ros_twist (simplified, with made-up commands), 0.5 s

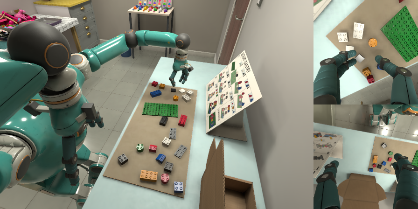R 311 -231 1117, 0 0 -100, 0 100 0, 126, tips 0 -75 146, 12 74 147, -12 74 147. L 581 346 911, 0 -1 -100, -77 -64 0, 44, tips 0 31 145, 12 -30 146, -12 -30 146. Base. Camera 475 -449 1454, -1 74 -67, 100 3 2

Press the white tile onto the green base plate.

right_twist: {linear: {x: 0.000, y: 0.000, z: 0.000}, angular: {x: 0.00, y: 0.00, z: 0.00}}
right_gripper: {position: 0.126}
right_thumb: {thumb_x: 0.000, thumb_y: 0.000, thumb_z: 0.000}
right_index: {index_x: 0.000, index_y: 0.000, index_z: 0.000}
right_middle: {middle_x: 0.000, middle_y: 0.000, middle_z: 0.000}
left_twist: {linear: {x: 0.076, y: 0.089, z: -0.067}, angular: {x: 0.01, y: 0.00, z: -0.18}}
left_gripper: {position: 0.046}
left_thumb: {thumb_x: 0.000, thumb_y: 0.000, thumb_z: 0.000}
left_index: {index_x: 0.000, index_y: 0.000, index_z: 0.000}
left_middle: {middle_x: 0.000, middle_y: 0.000, middle_z: 0.000}
cmd_vel: {linear: {x: 0.000, y: 0.000}, angular: {z: 0.000}}
